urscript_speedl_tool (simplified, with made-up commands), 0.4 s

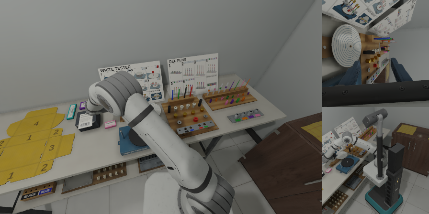R -155 535 521, 82 34 46, 30 -94 17, 65. Base. Camera 1544, 0 74 68, 100 0 0

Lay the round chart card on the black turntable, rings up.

speedl(in_tool([0.026, -0.140, 0.062, 0.01, 0.00, 0.00]), a=5)
rq_move(71)
set_base([0.000, 0.000, 0.000])
